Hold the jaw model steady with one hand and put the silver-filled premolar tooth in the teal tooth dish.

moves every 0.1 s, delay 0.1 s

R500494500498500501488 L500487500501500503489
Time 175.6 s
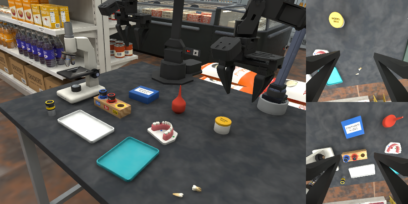C527 R485550446500600501566500425066 L557562379502600500566499425066

R501496495498499501500 L500486501501502505500
R503498487498497501477 L500484502502506509478
R507502477498494500500 L499489503503511513500
R511507468498492499483 L498491505503516518485
R514511463498491498500 L496495506503519521500
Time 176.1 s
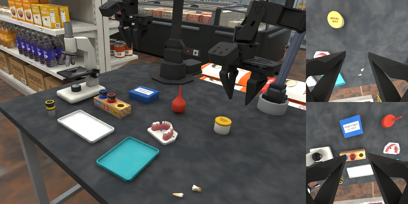C527 R486551442501600501569500428033 L556565379496600501559503419035

R516513460499490498485 L494501507503520521487
R517513459499490498500 L492502507502521521500
R518513459499491498500 L490500507501520521476
R519514461499491497500 L489498508501520522500
R519514462499491497500 L488495509500520522500
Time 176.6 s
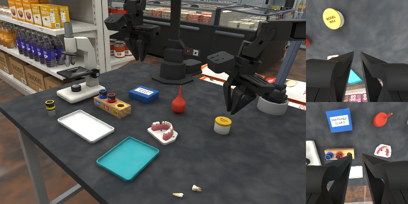C527 R493558428505600502577498436018 L552575382476597506533514407004

R519515462500491496500 L487493510499520522500
R519515462500492496500 L486491510498520522500
R519515462500492496500 L486490510498519522500
R520515463500492496500 L484490509497519522500
R520515463500492496500 L484495509496518521500
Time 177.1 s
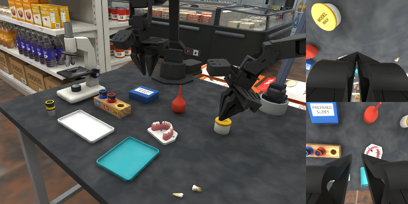C527 R498565416509599504583495444018 L548582384460591511506515401000

R521515464500493496500 L483502510495518520500
R521516464500493496500 L483505511494518519500
R521517465500493495500 L482504511493518519500
R522518466501493495500 L481504510493517519500
R522518468501493494500 L481503510492516519500
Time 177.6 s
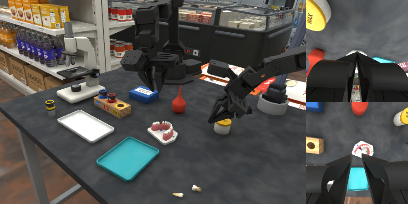C527 R506573403514599507587491451018 L542585388442580517479506402000

R522520470501494494500 L477498511492515520500
R522522472501494494500 L473492512492515521500
R520523476500495494500 L471490513492514521500
R517522481500496495500 L471491512493512520500
R513520488499497496500 L472492511494509517500
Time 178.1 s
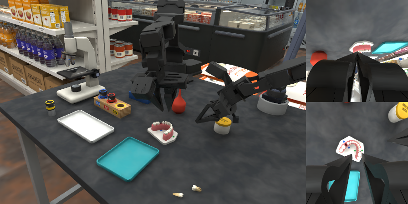C527 R513583393521597512589486457018 L533587391428566521461487409000

R509517495500498497500 L475496510496506512500
R506511498 L480496508498504508500
L486494507499502506500
hold
hold
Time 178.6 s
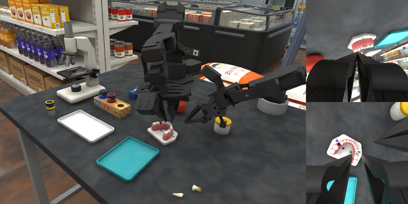C527 R515590392524596513589484458018 L526589393423559523457478413000

L494489504
L486493503
L478499502
L474504502502499504500
L476509500
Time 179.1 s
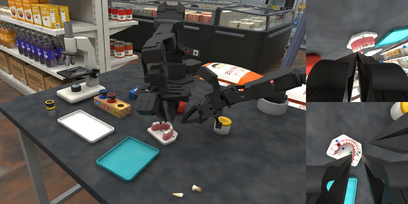C527 R515590392524596513589483458018 L522591394422558523457477413000

L483510499
R502498498 L490510499
R503503498 L493506500501499502500
R505509498499500501500 L494504500501500501500
R505514499 L499510499500500498500
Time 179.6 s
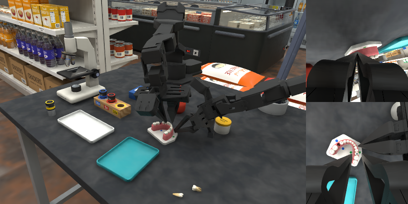C527 R515591392524596513589483458018 L520598394422558523458478412000

R505515499 L505520497498500495500
R503513499 L513535494497499490500
R502509499 L519547492496499486500
R502505499 L520550492496499485500
hold
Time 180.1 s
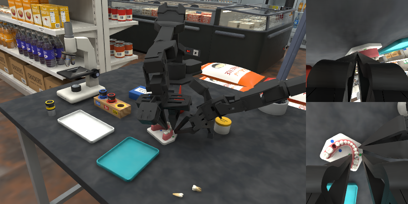C527 R516597392523596513589484458018 L520599394423560523457478413000

L518550493
hold
hold
hold
hold
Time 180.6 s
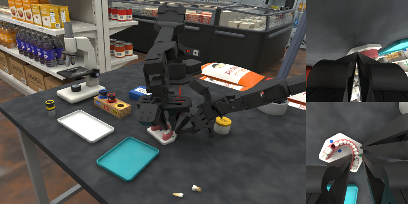C527 R516597392523596513589484458018 L521599393424561522457478413000

hold
hold
hold
hold
hold
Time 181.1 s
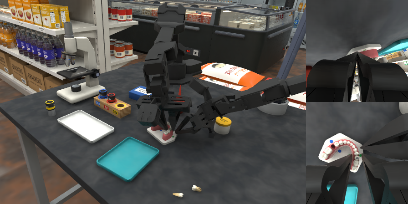C527 R516597392523596513589484458018 L521599393424561522457478413000

hold
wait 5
L509527496499500494500
L502507498500500499500
L498497499501500502500
L494492500502499504500
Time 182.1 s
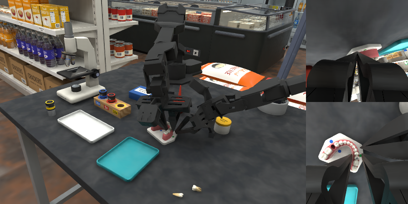C527 R516598392523596514589484458018 L521598393424561523456478413000

L493493500502499505500
L494498500
L498508499500500501500
L504520498499500497500
L510534496498500492500
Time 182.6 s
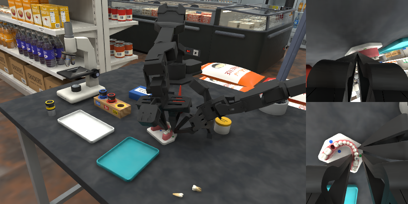C527 R516598392523596514589484458018 L519598394422558523458478412000

L515545495497500489500
L516548494497500488500
hold
hold
R501492497
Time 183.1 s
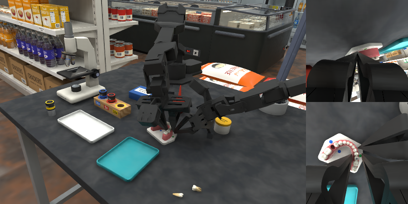C527 R516598392523596514589484458018 L520598394422558523457478412000

R501489496498500501500
hold
hold
R501490496
hold
R501490496498500500482
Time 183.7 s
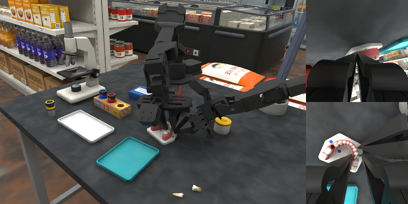C527 R516597392523596514589485458019 L520598394422558523457478412000

hold
hold
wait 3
R502487496497499500500
R502482495497499501500
R502475494496499501500
